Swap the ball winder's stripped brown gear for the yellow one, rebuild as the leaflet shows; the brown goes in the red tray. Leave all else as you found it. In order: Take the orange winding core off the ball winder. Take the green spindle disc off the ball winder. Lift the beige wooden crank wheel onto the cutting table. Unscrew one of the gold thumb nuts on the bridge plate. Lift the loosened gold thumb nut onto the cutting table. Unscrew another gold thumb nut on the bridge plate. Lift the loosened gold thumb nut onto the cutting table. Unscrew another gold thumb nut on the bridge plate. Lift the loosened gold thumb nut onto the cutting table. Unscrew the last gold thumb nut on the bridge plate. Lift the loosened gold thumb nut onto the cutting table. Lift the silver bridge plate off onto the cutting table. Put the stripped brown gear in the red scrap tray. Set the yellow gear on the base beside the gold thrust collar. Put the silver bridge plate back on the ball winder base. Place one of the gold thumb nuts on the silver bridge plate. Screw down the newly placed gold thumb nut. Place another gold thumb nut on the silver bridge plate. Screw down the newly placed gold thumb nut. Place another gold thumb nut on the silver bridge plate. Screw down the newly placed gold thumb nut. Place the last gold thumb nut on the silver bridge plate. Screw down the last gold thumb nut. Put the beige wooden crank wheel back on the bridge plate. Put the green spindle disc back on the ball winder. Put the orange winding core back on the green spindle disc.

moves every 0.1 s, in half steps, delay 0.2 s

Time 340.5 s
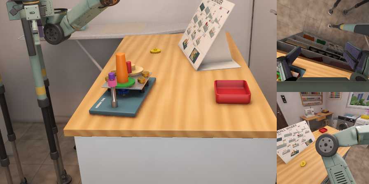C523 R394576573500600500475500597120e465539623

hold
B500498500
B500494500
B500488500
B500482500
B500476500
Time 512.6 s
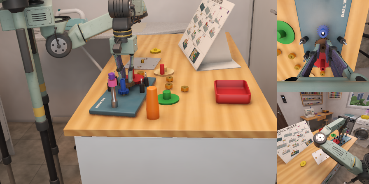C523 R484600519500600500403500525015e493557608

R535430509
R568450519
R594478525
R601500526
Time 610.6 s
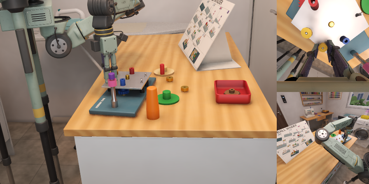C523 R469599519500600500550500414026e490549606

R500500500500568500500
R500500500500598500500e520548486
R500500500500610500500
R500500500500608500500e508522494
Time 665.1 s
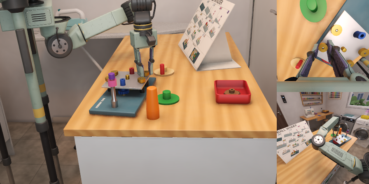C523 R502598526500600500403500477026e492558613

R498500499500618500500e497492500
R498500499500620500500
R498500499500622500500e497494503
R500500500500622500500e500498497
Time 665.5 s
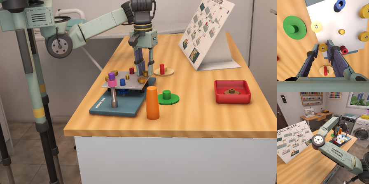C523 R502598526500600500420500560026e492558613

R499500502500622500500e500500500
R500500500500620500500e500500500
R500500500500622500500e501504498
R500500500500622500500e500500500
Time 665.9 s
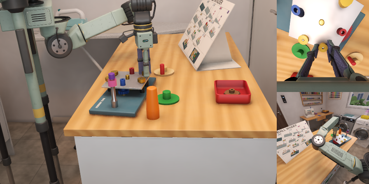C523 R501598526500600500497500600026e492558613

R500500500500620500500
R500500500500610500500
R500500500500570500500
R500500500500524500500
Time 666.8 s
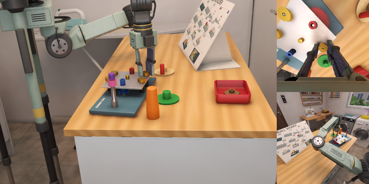C523 R501598526500600500588500548026e494562612

hold
R500500500500492500500
R500500500500452500500
R500500500500406500500
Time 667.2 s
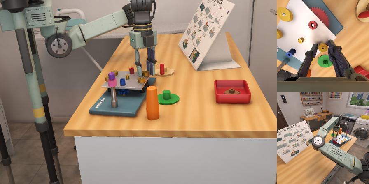C523 R501598526500600500588500548033e494561613

R500498500500384500500
R502498501500380500500
R500500500500380500500
R500500500500380500500
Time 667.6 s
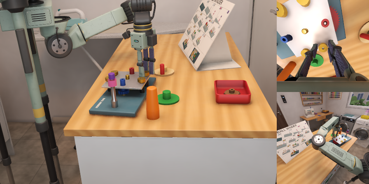C523 R501598526500600500548500588033e492556614

R500500500500378500500e492482503
R500500500498380499500e497498503
R500500500498380499500e502506501
R500500500500380500500e499498502
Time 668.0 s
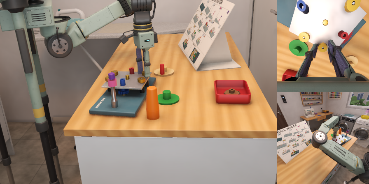C523 R501598526500600500461500592033e489549614

R500500500499380502500e500500500
R500500500500378500500e499496502
R500500500500378500500e500500500
R500500500500378500500e503506500
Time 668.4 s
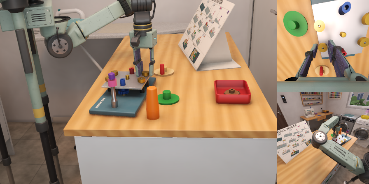C523 R501598526500600500404500528033e489550615

R500500500500380500500e500502500
R500500500500380500500e500500500
R500500500500378500500e499496502
R500500500500378500500e500500500
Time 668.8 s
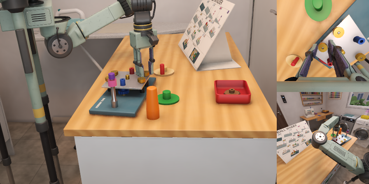C523 R501598526500600500418500443033e489550615

R500500500500380500500e499498502
R500500500500380500500e503506500
R500500500500378500500e499496502
R500500500500382500500e500502500
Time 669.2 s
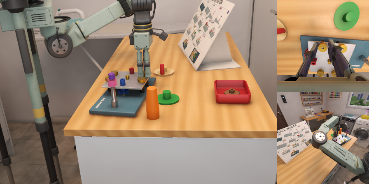C523 R501598526500600500493500400033e489549615

R500500500500378500500e497494500
R500500500500390500486
R500500500500428500500
hold
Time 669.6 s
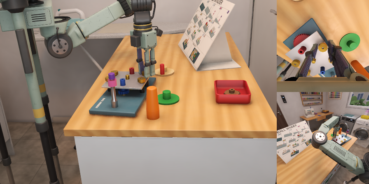C523 R501598526500600500573500432033e489549615

R500500500500496500500
hold
R500500500500500500492
R500500500500508500500
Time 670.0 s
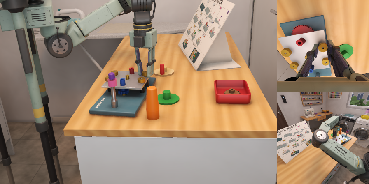C523 R501598526500600500591500459026e487546615

R500500500500550500500
R500500500500594500500e518540497
R500500500500616500500
R500500500500620500500
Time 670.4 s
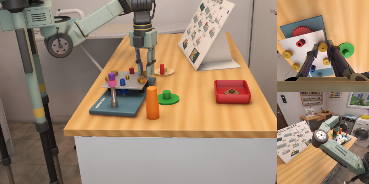C523 R501598526500600500584500446026e488547615

R500500500500622500500
R500500500500620500500
R500500500500620500500e505512497
R500500500500618500500
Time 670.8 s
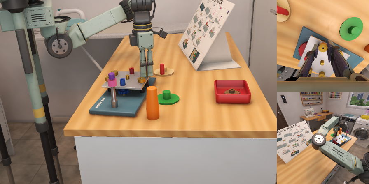C523 R501598526500600500512500401026e492556614

R500500500500620500500e498496499
R500500500500620500500
R500500500500620500500e498494499
R500500500500622500500e500496497
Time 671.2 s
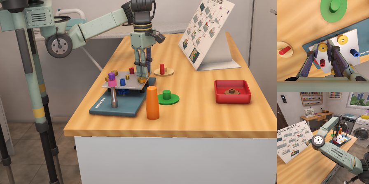C523 R501598526500600500430500429026e492558614

R500500500500620500500e497492500
R500500500501620498500e500498497
R500500500501618498500e501502498
R500500500500622500500e500500500
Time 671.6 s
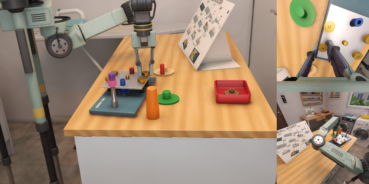C523 R501598526500600500401500510026e492558614

R500500500500622500500e501504498
R500500500500620500500e499496502
R500500500500618500500e500500500
R500500500500622500500e497492500
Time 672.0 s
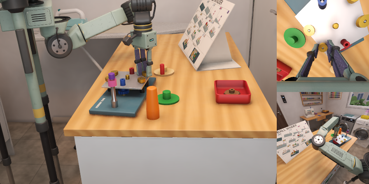C523 R501599526500600500446500584026e493559613

R500500500500620500500
R500500500500624500500e499496502
R500500500500624500500
R500500500500612500510e505514497
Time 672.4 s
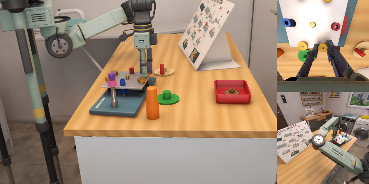C523 R501599526500600500529500596026e493558613

R500500500500570500507
R500500500500526500500
hold
R500500500500492500500
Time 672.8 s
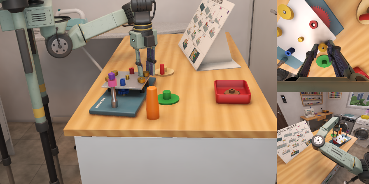C523 R502599526500600500587500550032e493560613

R500500500500450500500
R500500500500404500500
R500500500500384500500
R500498500500380500500
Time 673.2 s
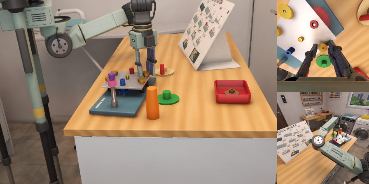C523 R501599526500600500580500560033e493559613

R500498500500378500500
R500500500500378500500e488474505
R500500500498380499500e493486502
R500500500498382499500e499498502
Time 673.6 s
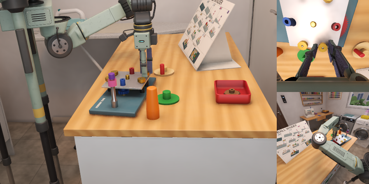C523 R501598526500600500505500600033e490551614

R500500500500380500500e499498502
R500500500499380502500e503508500
R500500500500378500500e499498502
R500500500500378500500e503504500
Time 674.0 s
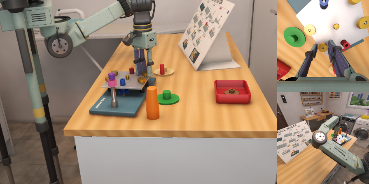C523 R501599526500600500426500567033e489549615

R500500500500378500500e497494500
R500500500500380500500e500502500
R500500500500376500500e499498502
R500500500500380500500e503506500
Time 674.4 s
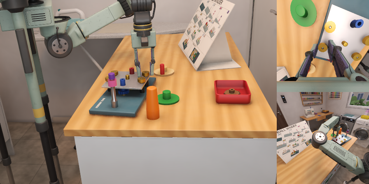C523 R501599526500600500401500485033e489550614

R500500500500380500500e499498502
R500500500500380500500e500502503
R500500500500378500500e497494500
R500500500500380500500e501502498
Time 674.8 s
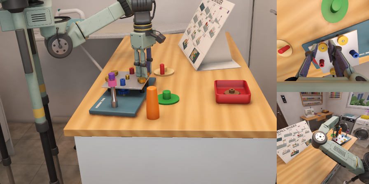C523 R501599526500600500451500413033e489550614

R500500500500378500500e497494500
R500500500500380500500e500500500
R500500500500382500500e496490502
R500500500500388500500e500500500
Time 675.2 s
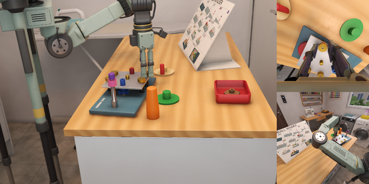C523 R501599526500600500538500407033e489549615

R500500500500428500500e504510498
R500500500500474500500
hold
hold
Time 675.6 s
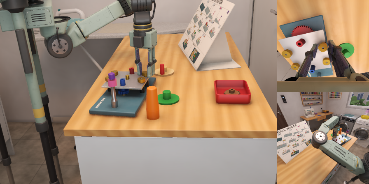C523 R501599526500600500590500457033e489550615

R500500500500502500486
hold
R500500500500500500500
hold
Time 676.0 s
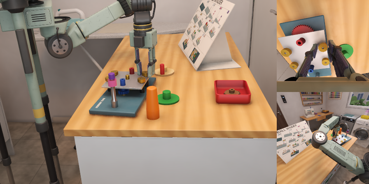C523 R501598526500600500591500458033e489550615

hold
hold
R501500498500508500492
R501500498500550500500
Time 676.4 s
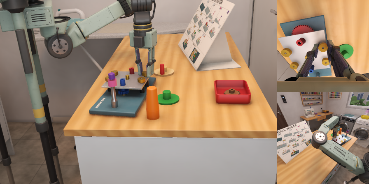C523 R501598526500600500591500458026e489550615

R501500498500594500500
R501500498500616500500e518542494
R501500498500622500500
R501500498500624500500e508520497
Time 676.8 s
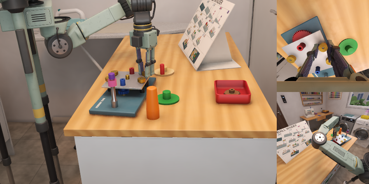C523 R501598526500600500572500430026e490553614

R501500498500622500500e503508500
R500500497500622500500e501502498
R500500497500624500500e500500500
R498500499500620500500
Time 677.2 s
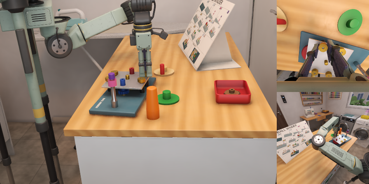C523 R501598526500600500491500400026e492558614

R498500499500622500500e500500500
R498500499500620500500e499496502
R498500499500622500500e497490500
R498500499500620500500
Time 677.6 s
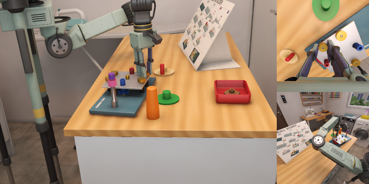C523 R502599526500600500416500445026e493559613

R498500499500622500500e498496499
R498500499500620500500
R498500499500620500500e500500500
R498500499500620500500e499496502
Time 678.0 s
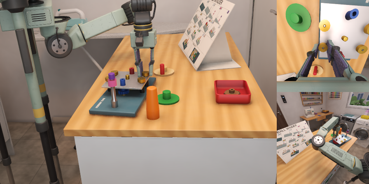C523 R502599526500600500405500531026e492558614

R500500500500622500500e500500500
R500500500500620500500e500500500
R500500500501622498500e500498500
R500500500501622498500e498494499
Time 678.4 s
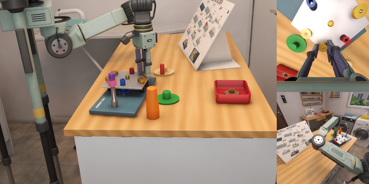C523 R502599526500600500464500593026e493558613

R500500500500622500500e501504498
R500500500500618500500e499498502
R500500500500614500510e500500500
R500500500500574500507
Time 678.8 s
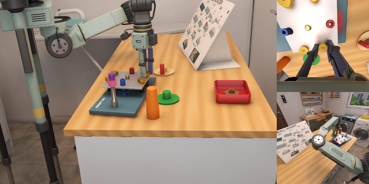C523 R501599526500600500551500586026e493558613

hold
hold
R500500500500492500500
R500500500500452500500
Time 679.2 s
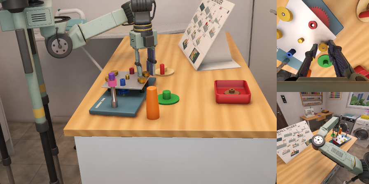C523 R501599526500600500588500548033e493559613

R500500500500410500500
R500500500500390500500
R500500500500384500500
R500500500500384500500
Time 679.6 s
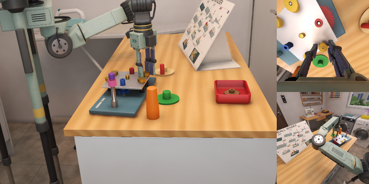C523 R501599526500600500568500574033e492556614

R500500500500386500500e493486502
R500498500500388500500e497496503
R500500500500384500500e502504501
R500500500500382500500e499496502
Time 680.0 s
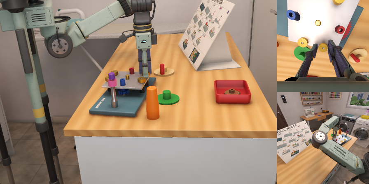C523 R501599526500600500489500599033e489550614

R500500500500386500500e502504501
R502500501500386500500e499498502
R500500500498384499500e500504503
R500500500498386499500e499498502
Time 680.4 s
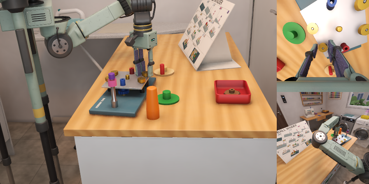C523 R501599526500600500418500557033e489550614

R500500500500386500500e502504501
R500500500500384500500e499496502
R500500500500386500500e502502501
R499500502500386500500e499496502
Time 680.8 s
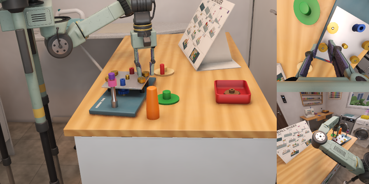C523 R502599526500600500403500474033e489550615

R500500500500386500500e501504498
R500500500500384500500e498498499
R500500500500386500500e500502503
R500500500500384500500e499496502
